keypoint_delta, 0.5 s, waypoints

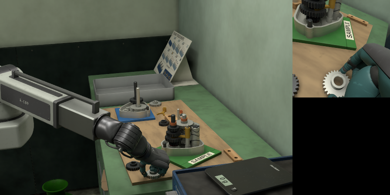R -3 669 1238, -14 93 35, 95 3 32, 21, tips 15 19 122, 15 76 123, 6 33 78, -8 29 71, -16 30 62. Base. Camera 695, -1 31 95, 100 4 0

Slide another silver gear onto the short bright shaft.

R498477523513500503484499494t500511498i501484498m501499492r500499493l500500496 B500500500
